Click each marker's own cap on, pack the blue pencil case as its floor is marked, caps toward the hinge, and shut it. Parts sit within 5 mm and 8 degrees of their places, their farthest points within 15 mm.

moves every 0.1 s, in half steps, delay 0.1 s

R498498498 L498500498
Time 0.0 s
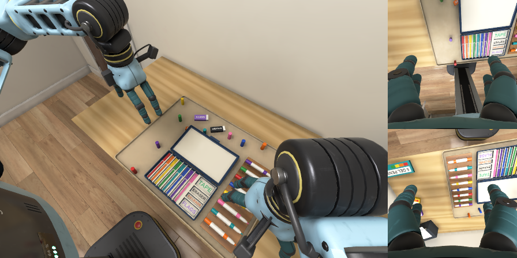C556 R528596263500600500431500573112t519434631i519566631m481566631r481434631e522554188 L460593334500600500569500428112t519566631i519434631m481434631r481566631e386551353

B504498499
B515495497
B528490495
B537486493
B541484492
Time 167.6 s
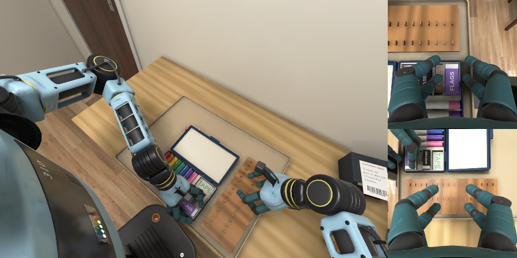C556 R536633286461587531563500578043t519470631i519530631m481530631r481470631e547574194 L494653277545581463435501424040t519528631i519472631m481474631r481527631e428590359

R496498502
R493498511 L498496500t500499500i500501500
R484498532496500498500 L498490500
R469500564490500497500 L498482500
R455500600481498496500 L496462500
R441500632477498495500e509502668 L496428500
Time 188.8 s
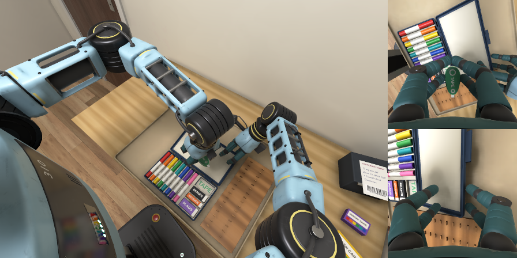C556 R528649323454588497559534573044t519470631i519530631m481531631r481470631e535583252 L500624309489597522583497556000t519505631i519492631m481480631r481521631e450563351

L498638448494450501500
L498628466496468500500
Rm500499500 L496596482498484498500
L497562492
hold
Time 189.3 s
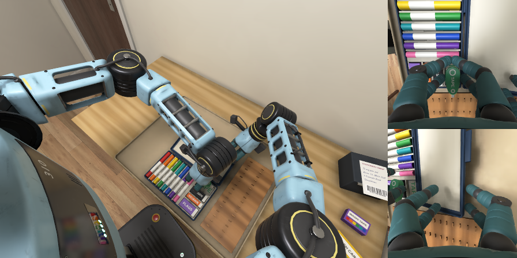C556 R528649323454589497559534573044t519470631i519530631m481530631r481470631e535583252 L500648301482597515564500577000t519505631i519492631m481480631r481521631e455577344

L498512498
Li500503499
hold
hold
Rm500499501
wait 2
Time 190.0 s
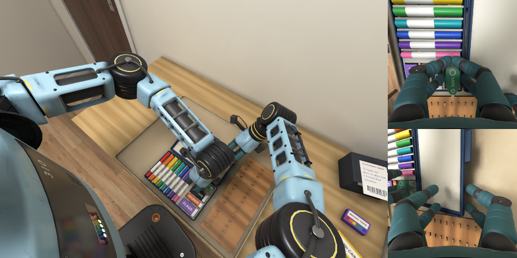C556 R528649323454589497559534573044t519470631i519530631m481530631r481470631e535583252 L500651301483597514563500577000t519505631i519492631m481480631r481521631e455579343

Rm500498500
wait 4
Rm500498499
hold
hold
hold
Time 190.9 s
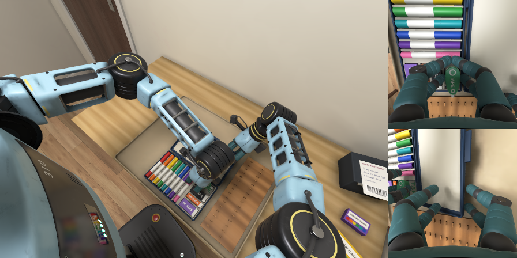C556 R528649323454589497559534573044t519470631i519530631m481530631r481470631e535583252 L500651301483597514564500577000t519505631i519492631m481480631r481521631e455579343

hold
hold
hold
hold
hold
Rm500499500
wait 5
Rm500499500
hold
Rm500499500 L498506498500502498500
Rm500499500 L496514498500504496500
Rm500499500 L496516498
Rm500499500 L496516500
Rm500499500
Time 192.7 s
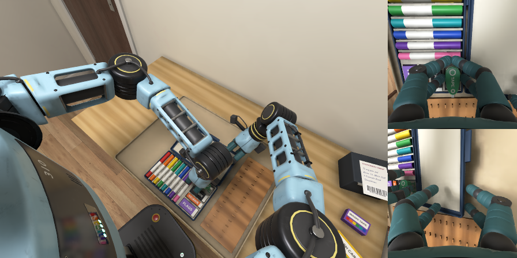C556 R528649323454589497559534573044t519470631i519530631m481530631r481470631e535583252 L499653301484598514565499576000t519505631i519492631m481480631r481521631e454579344

Rm500499500
Rm500499500
Rm500499500 L498500498
Rm500499500
Rm500499500
Rm500499500
Rm500499500
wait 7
Lt500499499i500503498m500506499
Lt500503500i500499499m500503499r500496499
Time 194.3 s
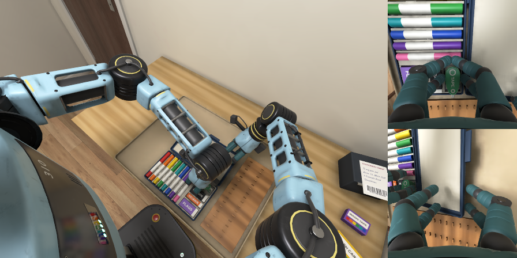C556 R528649323454589497559534573044t519470631i519530631m481530631r481470631e535583252 L499654301485598514565499576000t519505631i519492631m481480631r481521631e454580343

Lt500514501i500489501m500498500r500501500
Lt500522501i500480501m500493500r500506500
Lt500520500i500481501m500492500r500507500
Lm500492500
Lt500504500m500492501
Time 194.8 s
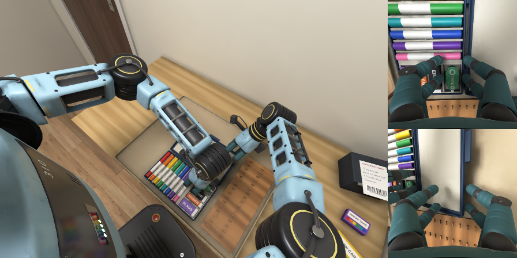C556 R528649323454589497559534573044t519470631i519530631m481530631r481470631e535583252 L500654301485598514565499576035t519527631i519475631m481476631r481526631e454580343

R498498498 Lt500501500m500493500
hold
L498498500t500499500i500501500
L498494500
L498486500m500501500
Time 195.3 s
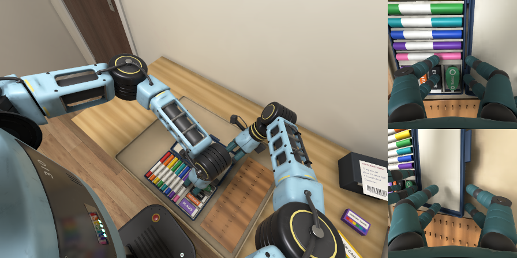C556 R528649323454589497559534573044t519470631i519530631m481530631r481470631e535583252 L499654301485598514565499576041t519528631i519471631m481469631r481528631e454580344

L498478498m500503501
Rm500500499 L498464498
L498454498m500503500
L498452500
L498456500
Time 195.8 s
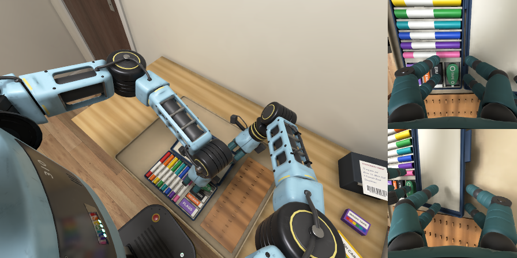C556 R528649323454589497559534573044t519470631i519530631m481530631r481470631e535583252 L499648301485598514565499576039t519528631i519472631m481472631r481528631e454578344

L500470500
Rm500499501
hold
hold
hold
L492498503500498500500
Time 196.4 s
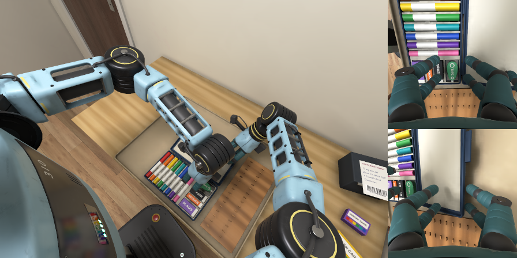C556 R528649323454589497559534573044t519470631i519530631m481531631r481470631e535583252 L500643301485598514565499576039t519528631i519472631m481472631r481528631e454575345

L487498508500494500500
L468498520498486502500
L448498534499478506500
L425498551499468508500
L409498563499460512500
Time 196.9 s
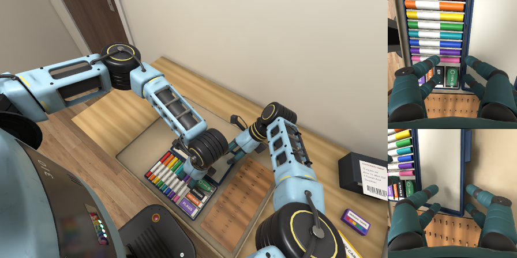C556 R528649323454589497559534573044t519470631i519530631m481531631r481470631e535583252 L494643304482598512558500581039t519528631i519472631m481472631r481528631e451575348

Rm500498499 L397498570499456512500
R498496498 L392498573500452514500
R493484495502500496500 L388498575500452514500
R489466491503500494500 L388498575498450514500
R482444482505498487500 L390498575498450514500
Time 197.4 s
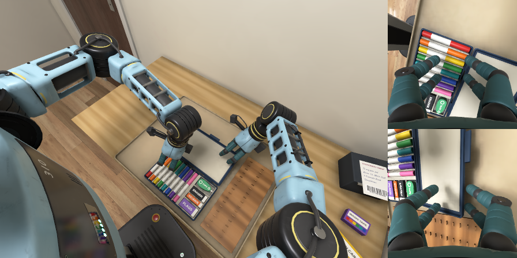C556 R528648323455589497560533573044t519470631i519530631m481530631r481470631e535582252 L474643318472596504531505595039t519528631i519472631m481472631r481528631e433575361

R473426473508498483500e542456449 L390496575500450516500
R452416465509496475500e544444441 L390496575500452516500
R429414460511496471500e538442443 L392496575500452516500
R404422453512496468500m500500501e529442454 L392498575500452514500
R389434446512498466500 L396498574500450514500
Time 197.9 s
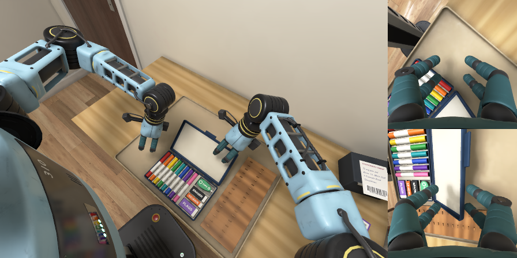C556 R520634317469595502562519576044t519470631i519530631m481529631r481470631e543574241 L452642333464593492497507600039t519528631i519472631m481472631r481528631e408573369

R379452441512498468500m500501500 L405498565500450514500
R374470438511498469500 L420496555500452514500
R377494444511498471500 L444498539500452514500
R382516451511500473500 L466498522500452514500
R388532454513500472500 L485498508500452514500
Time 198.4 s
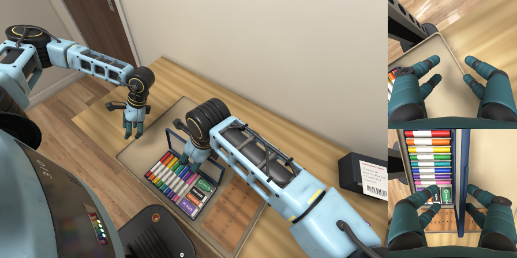C556 R497627307492599510563497577044t519470631i519530631m481530631r481470631e545565238 L436642344461589478463507593039t519528631i519472631m481472631r481528631e386571367

R392544454515502474500e466498570 L496498500500452514500
R404554451515502474500e460508573 L502498496500452514500e500496500
R418564449513502474500 L504498496499452512500
R436572453511502477500 L504498496499456510500
R453574459510502479500 L504498496499464510500
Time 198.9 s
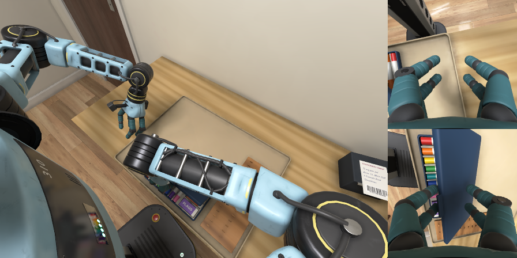C556 R478637298511598519562478576044t519470631i519530631m481530631r481470631e539566251 L435642344462586465434502575039t519528631i519472631m481472631r481528631e384571366

R470570469 L502498496499474508500
R481560476 L502498498498484504500
R486544480
R488528481496500502500
R486516481491500509500
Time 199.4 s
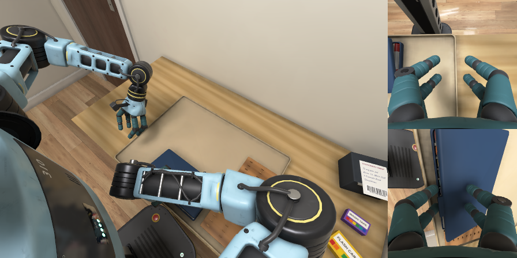C556 R473650293519596522560471574044t519470631i519530631m481530631r481470631e532573259 L436642344465584458424500565039t519528631i519472631m481472631r481528631e383571366

R488508479483500514500
R490496467476500521500e520498478
R493488457470500523500
R496488462467500526500
R495494476467500528500
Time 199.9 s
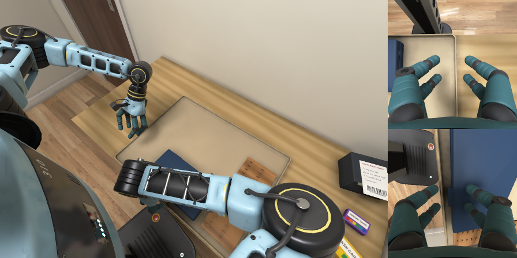C556 R470650287508599509563488577044t519470631i519530631m481530631r481470631e534574256 L436642344465584458424500565039t519528631i519472631m481472631r481528631e383571366

R497506488472500523500
R498518496480500518500
R500524496487500512500
R500526498
R500526496
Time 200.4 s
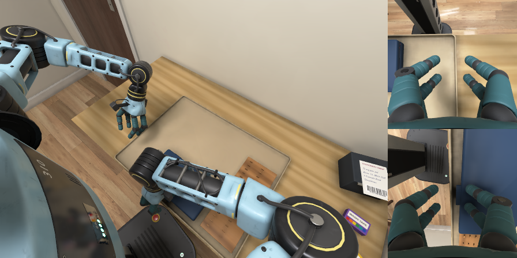C556 R470652285494600493563509577043t519470631i519529631m481530631r481470631e537577252 L436642344465584458424500565039t519528631i519472631m481472631r481528631e383571366

Rm500500501
R498508496
R497492494i500502502
R497464494
R500438496i500502501
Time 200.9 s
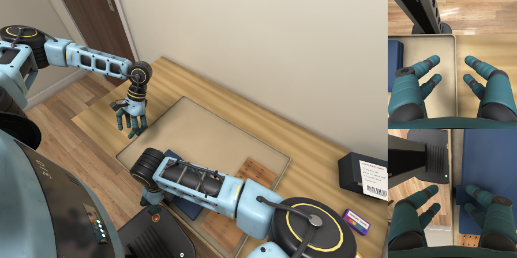C556 R470652285494600493563509577044t519470631i519530631m481530631r481470631e536577252 L436642344465584458424500565039t519528631i519472631m481472631r481528631e383571366

R500424496i500501500e510458497
R500430496i500500499
R500452496
Ri500499500
hold
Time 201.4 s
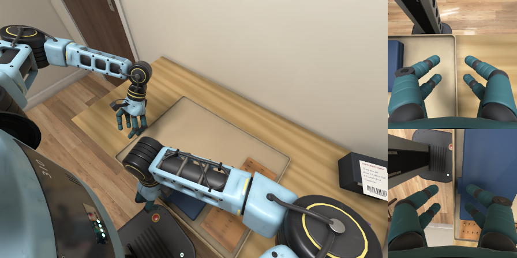C556 R470640285494600492563510577044t519470631i519531631m481530631r481470631e538571251 L436642344465584458424500565039t519528631i519472631m481472631r481528631e383571366

hold
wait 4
L502498496
hold
hold
hold
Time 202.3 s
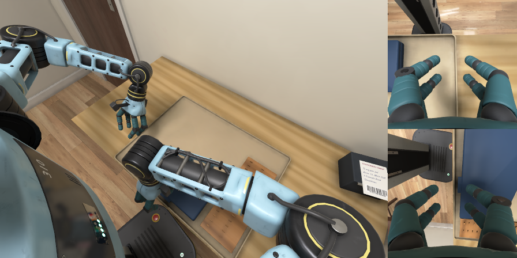C556 R470639285494599492563510577044t519470631i519530631m481530631r481470631e538571251 L436641344465584458424500565039t519528631i519472631m481472631r481528631e383571366

hold
hold
hold
hold
hold
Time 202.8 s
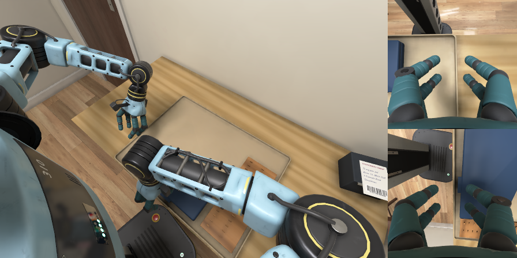C556 R470639285494599492563510577044t519470631i519530631m481530631r481470631e538571251 L436641344465584458424500565039t519528631i519472631m481472631r481528631e383571366

hold
hold
hold
hold
hold
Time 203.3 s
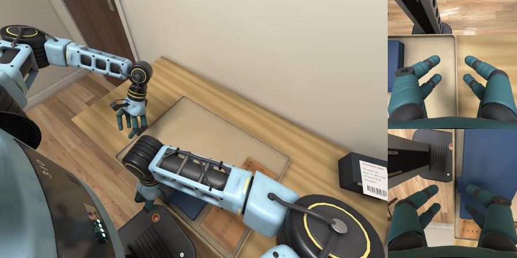C556 R470639285494599492563510577044t519470631i519530631m481530631r481470631e538571251 L436641344465584458424500565039t519528631i519472631m481472631r481528631e383571366

done
